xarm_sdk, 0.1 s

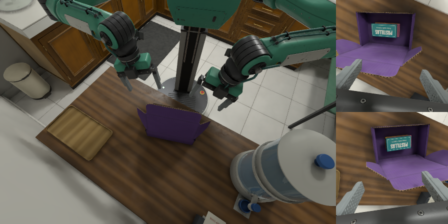R 575 -180 335, 11 26 -96, -7 96 26, 105. L 599 52 334, 6 -27 -96, 21 95 -25, 106. Base. Camera 910 -56 806, -46 -4 -89, -14 99 3
right.set_servo_cartesian([574.7, -179.7, 335.3, 165.1, 7.1, -177.8])
right.set_gripper_position(809)
left.set_servo_cartesian([598.7, 51.9, 334.2, -165.6, 6.7, 169.1])
left.set_gripper_position(817)
base.move(0.0, 0.0, 0.0)

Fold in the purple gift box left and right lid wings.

right.set_servo_cartesian([577.9, -179.3, 332.3, 165.1, 6.3, -178.5])
left.set_servo_cartesian([601.2, 53.2, 331.5, -165.4, 5.9, 169.8])
base.move(0.0, 0.1, 0.0)
